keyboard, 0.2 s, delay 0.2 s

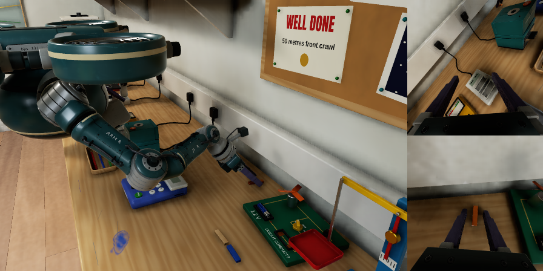R 162 520 814, 67 72 17, 24 0 -97, 38. L -368 415 1218, 83 55 -4, -31 40 -86, 80. Camera 537, 0 41 91, 100 0 0

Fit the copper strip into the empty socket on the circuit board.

R> a1 x38
